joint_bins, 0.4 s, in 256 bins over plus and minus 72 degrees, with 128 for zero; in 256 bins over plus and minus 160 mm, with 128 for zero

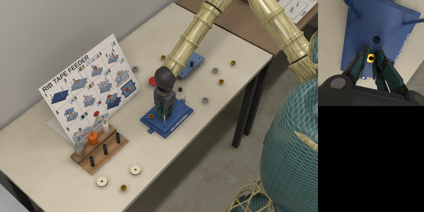R joints 122 23 48 114 -70 -55 -3, 643 -19 44, 0 1 -100, -97 23 0, 20. Torso joints 570. Base. Camera 154 985 1486, 28 -56 -78, -89 -46 0

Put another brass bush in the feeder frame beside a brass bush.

128 128 128 128 128 128 128 73 128 128 128 128
